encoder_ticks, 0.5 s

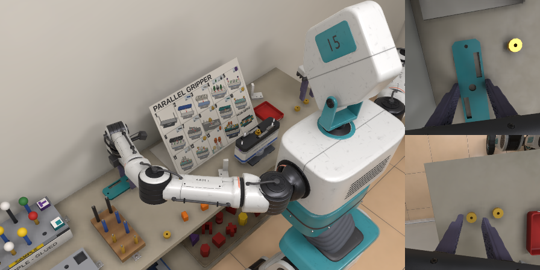R joints 86 69 -90 99 -92 87 -139, 447 -388 897, -1 0 -100, 18 98 0, 41. L joints 94 53 -110 65 100 -76 -76, 546 441 864, 1 0 -100, -100 -7 -1, 56. Torso joints 359. Base. Camera -320 747 2070, 54 -40 -74, -60 -80 0
3024,2832,1027,3178,1003,3036,467,41,3115,2646,802,2783,3180,1187,1188,56,359,0,0,2048

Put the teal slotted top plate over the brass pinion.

3024,2833,1027,3180,1003,3035,467,41,3161,2668,802,2823,3178,1148,1205,46,359,0,0,2048
